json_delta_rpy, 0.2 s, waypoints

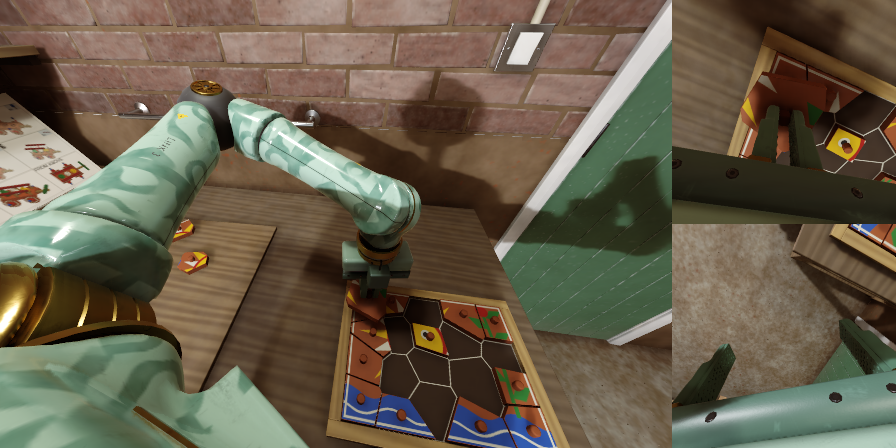R 402 -364 999, 1 0 -100, 42 91 1, 110. L 406 143 892, -1 0 -100, 61 -79 0, 13. Base. Head 37 42. Camera 173 50 1286, 59 45 -67, 60 -80 0

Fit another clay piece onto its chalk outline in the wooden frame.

{"right": {"position": {"x": 0.0, "y": -0.2, "z": 0.1}, "rotation": {"roll": 0.1, "pitch": 0.0, "yaw": 0.0}}, "left": {"position": {"x": 1.0, "y": -57.4, "z": 0.5}, "rotation": {"roll": -0.3, "pitch": -0.3, "yaw": 0.7}, "grip": 0.00}}
